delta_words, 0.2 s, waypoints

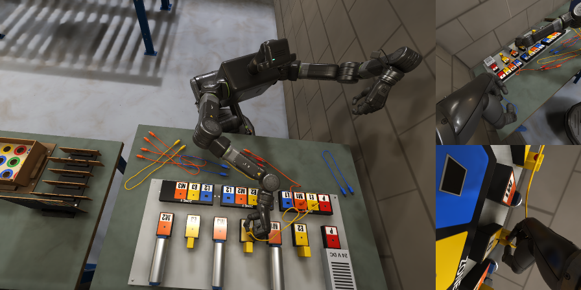R 180 857 72, -73 46 -51, 59 4 -81, 1, tips 17 35 106, 18 57 109, 6 45 63, -10 44 55, -22 41 50. L 603 636 536, -25 97 9, 32 0 95, 12, tips 17 -28 106, 18 -66 107, 7 -44 74, -10 -40 66, -21 -39 60. Base. Camera 1742, 7 88 47, 100 -8 0

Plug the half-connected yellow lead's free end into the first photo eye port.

R right 1 down 19 away 4 tipaway 0t504524483i506476482m500499500r500500500l500500500 L left 1 tipaway 0 open 1t500500500i500500500m500500500r500500500l501500500 B500500500
